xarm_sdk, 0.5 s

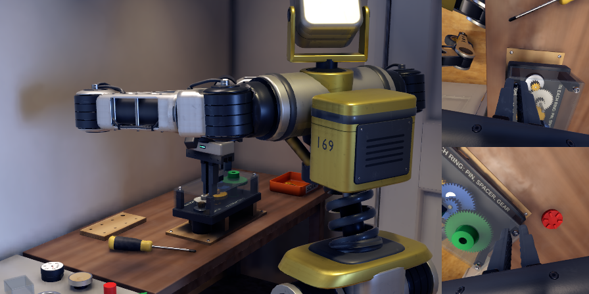R 511 -65 126, 0 0 -100, 99 -12 0, 13. L 345 82 127, 0 0 -100, 96 29 0, 7. Base. Camera -969 861 600, 83 -51 -24, -52 -85 0
right.set_servo_cartesian([511.1, -64.6, 126.3, -179.9, 0.1, 83.0])
right.set_gripper_position(98)
left.set_servo_cartesian([345.1, 82.0, 127.5, -180.0, 0.1, 106.8])
left.set_gripper_position(56)
base.move(0.0, 0.0, 0.0)

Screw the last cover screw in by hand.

right.set_servo_cartesian([511.2, -64.9, 126.3, -179.9, 0.1, 83.0])
left.set_servo_cartesian([345.7, 82.7, 126.9, -180.0, -0.1, 38.9])
left.set_gripper_position(0)
